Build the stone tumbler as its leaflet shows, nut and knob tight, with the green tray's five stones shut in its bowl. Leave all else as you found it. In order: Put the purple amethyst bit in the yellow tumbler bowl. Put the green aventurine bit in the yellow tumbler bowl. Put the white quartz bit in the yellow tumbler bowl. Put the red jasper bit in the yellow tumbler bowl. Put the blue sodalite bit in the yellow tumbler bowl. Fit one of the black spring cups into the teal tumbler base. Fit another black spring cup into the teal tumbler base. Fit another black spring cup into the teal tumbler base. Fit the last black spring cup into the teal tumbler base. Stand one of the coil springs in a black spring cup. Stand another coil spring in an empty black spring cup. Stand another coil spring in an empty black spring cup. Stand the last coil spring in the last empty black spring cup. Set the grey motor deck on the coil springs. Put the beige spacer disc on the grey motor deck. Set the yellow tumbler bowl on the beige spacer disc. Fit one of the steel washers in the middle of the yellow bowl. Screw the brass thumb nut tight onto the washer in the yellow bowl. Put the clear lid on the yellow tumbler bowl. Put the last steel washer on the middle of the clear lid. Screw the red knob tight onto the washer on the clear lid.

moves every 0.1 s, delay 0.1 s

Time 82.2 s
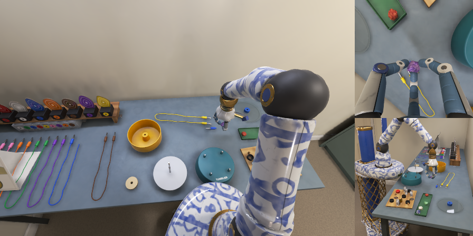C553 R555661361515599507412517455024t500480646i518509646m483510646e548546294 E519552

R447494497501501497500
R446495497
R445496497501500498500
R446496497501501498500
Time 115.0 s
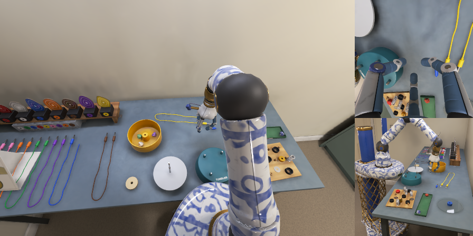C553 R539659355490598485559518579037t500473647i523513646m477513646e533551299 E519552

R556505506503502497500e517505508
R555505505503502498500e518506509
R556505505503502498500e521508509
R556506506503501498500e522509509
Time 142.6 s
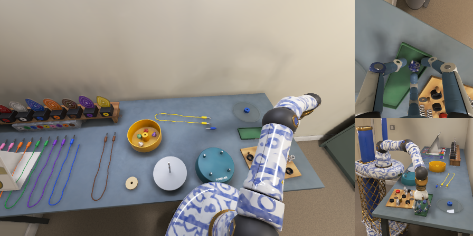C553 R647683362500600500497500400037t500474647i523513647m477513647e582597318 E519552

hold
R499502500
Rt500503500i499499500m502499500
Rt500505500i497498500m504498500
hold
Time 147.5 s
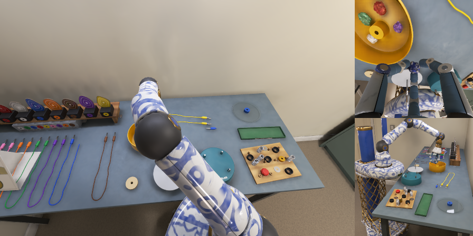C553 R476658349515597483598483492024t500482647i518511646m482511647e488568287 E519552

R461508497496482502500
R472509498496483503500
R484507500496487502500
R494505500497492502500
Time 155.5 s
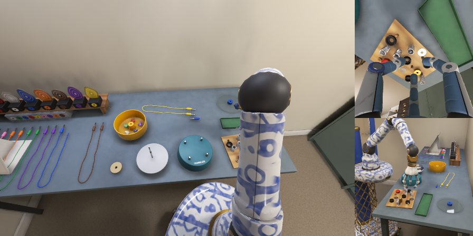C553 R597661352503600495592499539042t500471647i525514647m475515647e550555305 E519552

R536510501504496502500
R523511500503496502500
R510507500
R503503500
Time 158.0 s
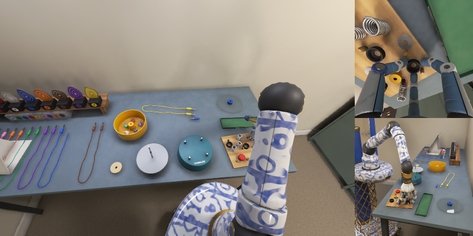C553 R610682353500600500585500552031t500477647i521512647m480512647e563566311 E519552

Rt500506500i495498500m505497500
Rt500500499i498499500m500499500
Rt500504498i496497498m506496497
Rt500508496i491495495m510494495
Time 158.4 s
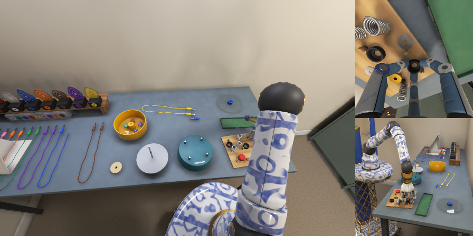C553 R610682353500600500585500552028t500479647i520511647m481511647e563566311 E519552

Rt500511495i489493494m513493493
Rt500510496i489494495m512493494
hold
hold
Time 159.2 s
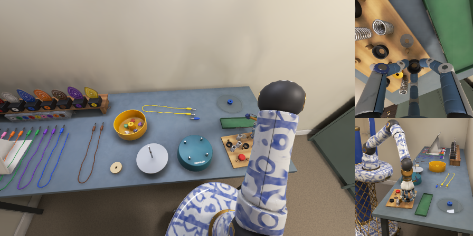C553 R608674353500600501585500552026t500480646i519511646m482511647e560562309 E519552

R463466494
R455472492499500500500
R451478492
R449481492
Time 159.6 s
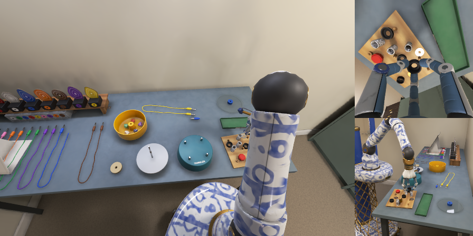C553 R590662350500600501585499552026t500480646i519511646m482511647e548550299 E519552

R449483491
R448485491
R448487492
R447488492499500500500
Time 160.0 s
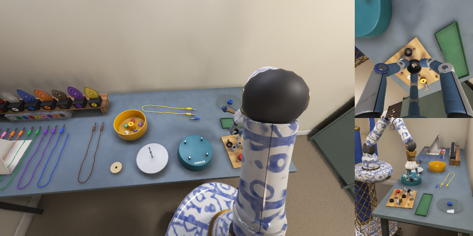C553 R568655347500600501585499552026t500480646i519511646m482511647e537542289 E519552

R447489491
R447490491e480492480
R447491492
R446492492
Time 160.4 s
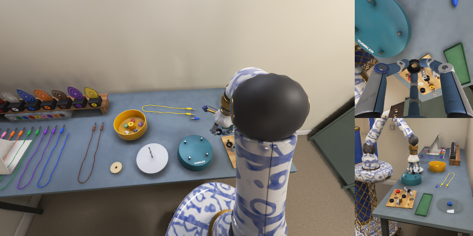C553 R545651343501600501585499552026t500480646i519511646m482511647e529539280 E519552

R447494491
R446495491
R447497492i489494495m511492495
R451500492
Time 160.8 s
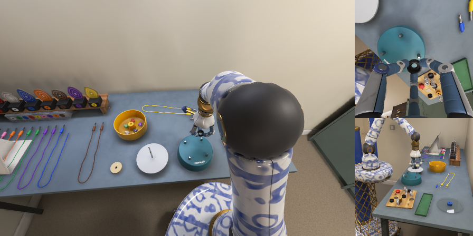C553 R523649340501600501585499552026t500480646i519511646m482511647e523537274 E519552

R462504494
R476505496
R489504498499500501500
R496502499
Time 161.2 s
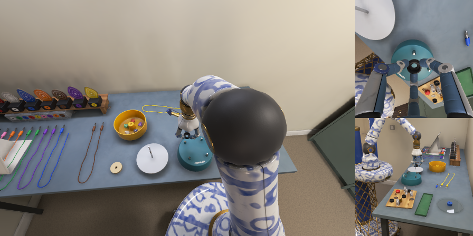C553 R511651338500600500585500552026t500480646i519511646m482511647e519539273 E519552

hold
hold
hold
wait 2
R500509501
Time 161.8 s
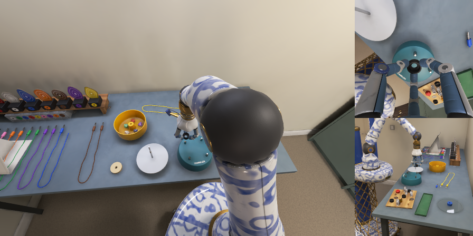C553 R511651338500600500585500552026t500480646i519511646m482511647e519539274 E519552

R500519502
R500527503
R500530503
R500525501
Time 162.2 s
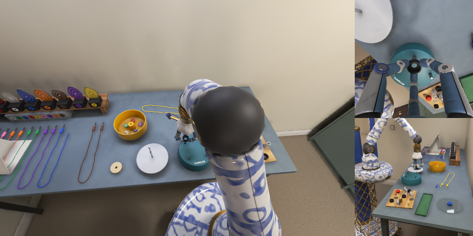C553 R511661339500600500585500552026t500480646i519511646m482511647e516543280 E519552

R500519500
R500515500
R500512500t500507497i492495496m509494496
R500507500t500502499i497498499m503498499
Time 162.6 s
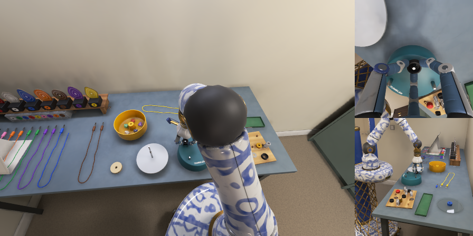C553 R511668339500600500585500552026t500480647i519511646m482511647e514546284 E519552

Rt500499500i501500500m499500500
Rt500499500i501501500m499501500
Rt500498500i502501500m498501500
Rt500498500i502501500m498501500
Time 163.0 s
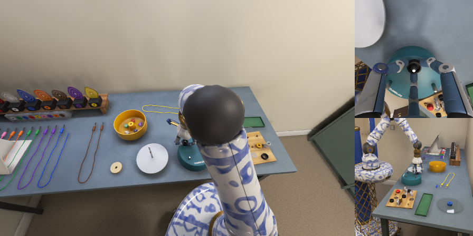C553 R511669339500600500585500552030t500478647i520512647m480512647e514546284 E519552

Rt500494500i505503500m495503500
Rt500494500
Ri503502500
hold
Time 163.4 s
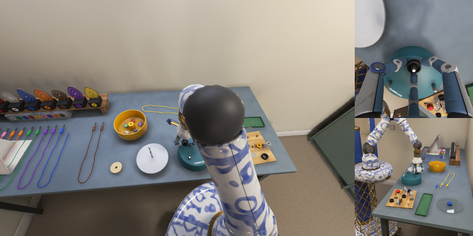C553 R511669339500600500585500552041t500471647i525514647m475514647e514546284 E519552

hold
hold
R500490500e499496493
R503480500
R513475498
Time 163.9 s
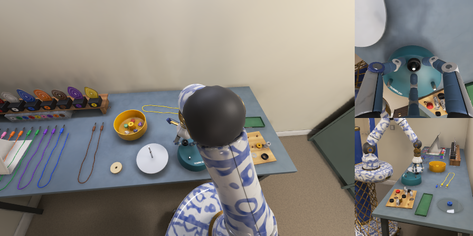C553 R511665339500600500585500552042t500471647i525514647m475515647e514544281 E519552

R526476496
R541483495
R550491494
R556496493
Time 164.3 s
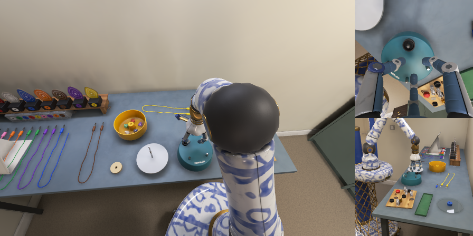C553 R526658337499600500585500552042t500471647i525514647m475515647e523539278 E519552

R557498493
R557500492
R556501493
R556502493501500499500
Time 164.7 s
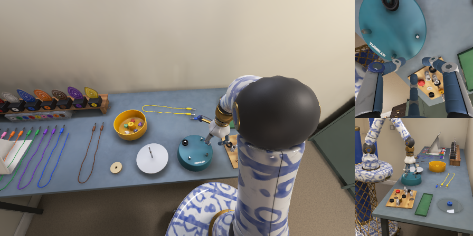C553 R551657334499600500585501552042t500471647i525514647m475515647e533537278 E519552

R555503493
R556504493
R557505493
R556506493e519508516
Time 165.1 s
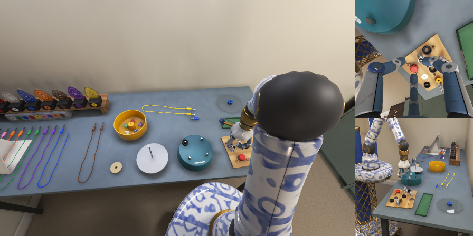C553 R574659330500600500585500552042t500471647i525514647m475515647e542538282 E519552

R556506493
R556507493
R555508493
R554510493
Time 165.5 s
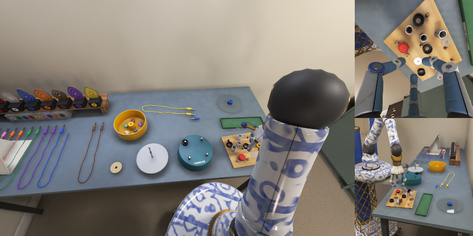C553 R598662327500600500585500552042t500471647i525514647m475515647e552543290 E519552

R551511493
R539512495
R523511497
R511507499
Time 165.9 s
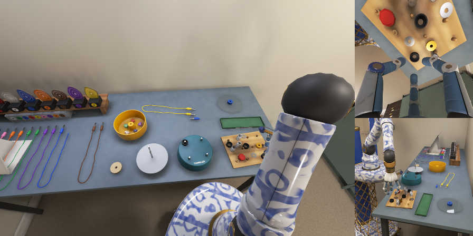C553 R614667325500600500585501552042t500471647i525514647m475515647e563549295 E519552

hold
hold
hold
hold
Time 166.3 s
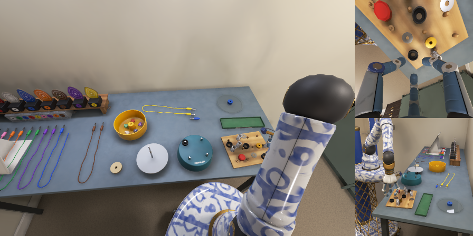C553 R615668325500600500585500552042t500471647i525514647m475515647e563549295 E519552

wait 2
R500502500500497500500
R500504500500494500500
R500507500501490500500
R499509500501486500500
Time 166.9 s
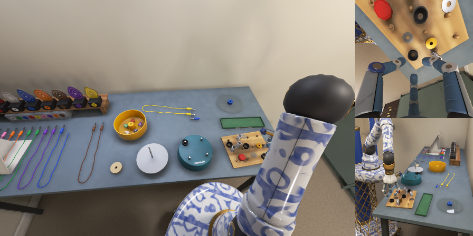C553 R615669325500600500582500557042t500471647i525514647m475515647e565549295 E519552

R499511499500484500500
R499511499500484500500
R499511500500484500500
R499512500500485500500
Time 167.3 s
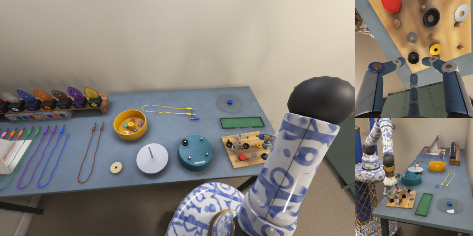C553 R615674325500600500567500574042t500471647i525514647m475515647e568551296 E519552

R499513500500489500500
R499514500500494500500
R499512500500497500500
R500510500
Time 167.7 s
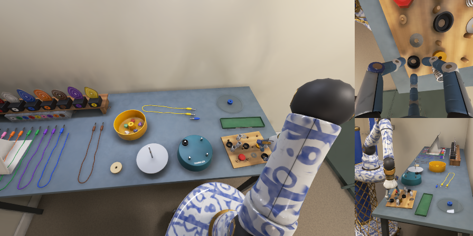C553 R614679325500600500556500583042t500471647i525514647m475515647e571553297 E519552

R500506500
hold
R500500500
Rt500503500i498499500m504498499
Rt500505500i496498500m506497499
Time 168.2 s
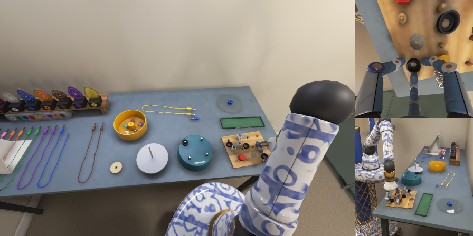C553 R614681325500600500555500583042t500471647i525514647m475515647e572554298 E519552

Rt500505500
Rt500505500i496498500m504497500
Rt500505500i496498500m504498500
Rt500505500i496498500m504498500
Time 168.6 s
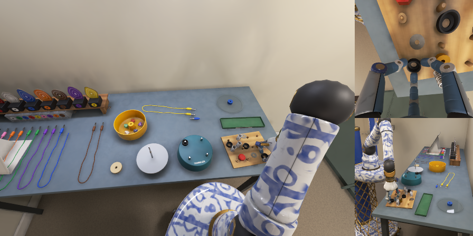C553 R614681325500600500555500583031t500477647i521512647m480511646e572554298 E519552

Rt500501500i499499500m501499500
Rt500504498i495497498m505497498
Rt500507496i491494495m509494495
Rt500509496i488493494m511493494
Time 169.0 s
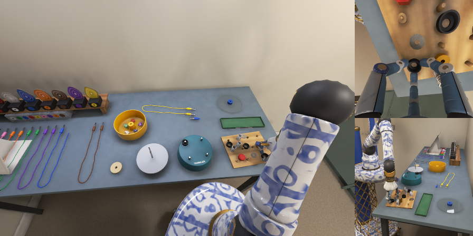C553 R614681325500600500555500583028t500479647i520512647m482511647e572554298 E519552

Ri489493495
hold
Rm510495495
hold
hold
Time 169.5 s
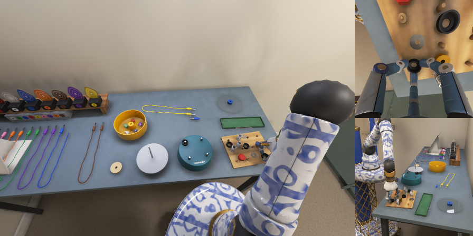C553 R614681325500600500555500583027t500479646i519511646m482510646e572554298 E519552

R500490500
R497480499
R486470498
R474466498
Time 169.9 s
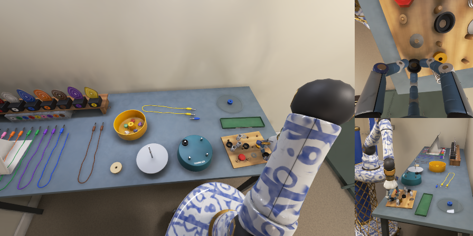C553 R613676324500600500555500583027t500479646i519511646m482510646e567550294 E519552

R462468497e467476480
R455473496e465478478
R451479496
R449482496
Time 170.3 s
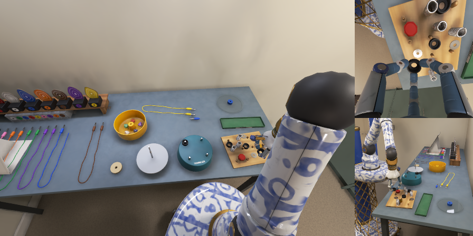C553 R597663323500600501555499583027t500479646i519511646m482510646e554540284 E519552

R448484496
R448486496
R448488496
R447489496
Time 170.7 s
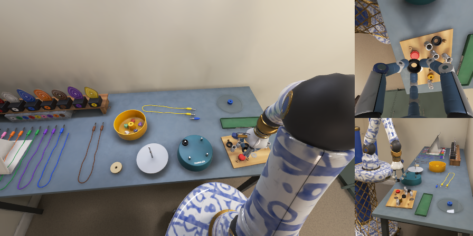C553 R575657322500600501555499583027t500479646i519511646m482510646e545534272 E519552

R447490496
R447491496499500500500
R447492496
R446493496
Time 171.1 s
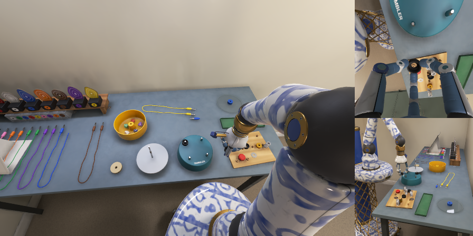C553 R552653320501600500555499583027t500479646i519511646m482510646e541531264 E519552

R446494496
R446495496
R447497496
R450500497
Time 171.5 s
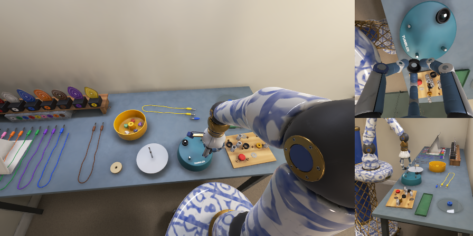C553 R529650319501600500555499584026t500479646i519511646m482510646e537531261 E519552

R462503498
R476505499
R489505499
hold
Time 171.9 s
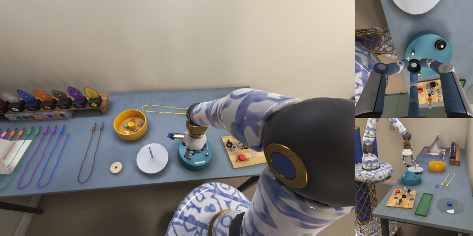C553 R515652318501600500555500583026t500479646i519511646m482510646e533532263 E519552

hold
hold
R500500500
hold
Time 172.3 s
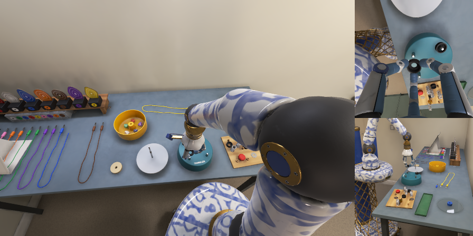C553 R515652318500600500555500583026t500479646i519511646m482510646e533532263 E519552

hold
R500508499
R500518498
R500525499
R500526500e485508517
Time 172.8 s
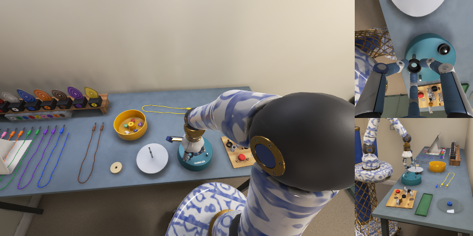C553 R515659317500600500555500583026t500479646i519511646m482510646e530533267 E519552

R500522500e486508515
R500517500
R500514500
R500512500t500507497i493494496m507496497
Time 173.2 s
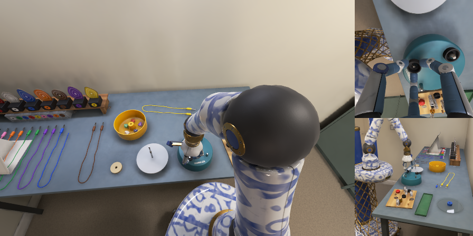C553 R515667317500600500555500583026t500479646i519511646m482510646e525537273 E519552

R500507500t500502499i498498499m503499499
Rt500499500i500501500m499500500
Rt500499500i501501500m499501500
Rt500498500i501501500m498501500
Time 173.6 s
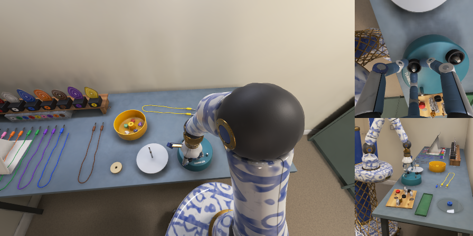C553 R515669317500600500555500583030t500478647i520512646m481511646e525537274 E519552

Rt500498500i502501500m498501500
Rt500494500i505502500m496503500
Ri504502500m496503500
Rm496502500
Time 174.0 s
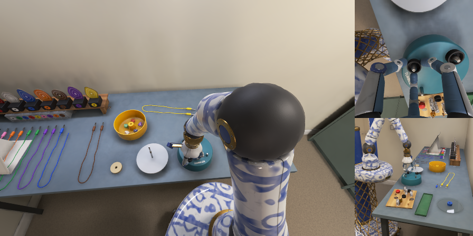C553 R515669317500600500555500583038t500473647i524514646m477513646e525537274 E519552

hold
hold
hold
R500491500
R502482500
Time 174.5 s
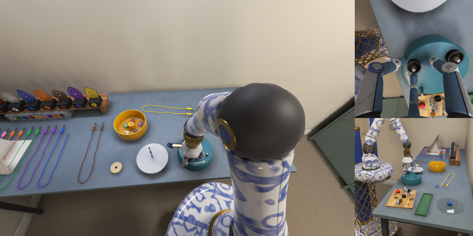C553 R515669317500600500555500583041t500471647i525514646m475514646e525537273 E519552

R508477502500496500500
R515479505500492500500
R530485510500489500500
R544491513500489500500
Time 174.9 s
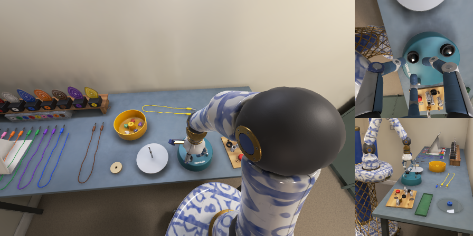C553 R519660319500600500549500587042t500471647i525514646m475514646e532534268 E519552

R551496515500490500500
R551500515500491500500
R552502515500491499500
R552502515500492499500
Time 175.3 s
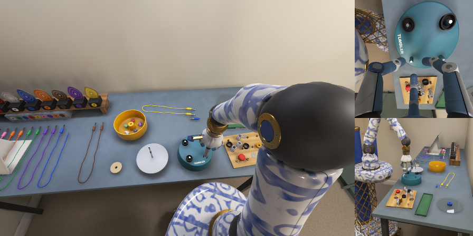C553 R541659325499600500535500594042t500471647i525514646m475514646e538534272 E519552

R551503515500492499500
R551504515500492499500
R550505516501492500500
R551506516501492500500
